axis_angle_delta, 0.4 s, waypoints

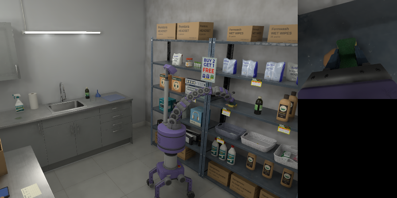R 765 -67 1179, 68 25 -69, 35 -94 0, 46. Base. Camera -877 -2172 2003, 25 92 -30, 96 -26 0

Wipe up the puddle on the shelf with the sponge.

position: -1.7 4.3 -0.2; rotation: -0.17 0.97 0.19 0.1; gripper: 4.5
base: 0.0 0.0 0.0
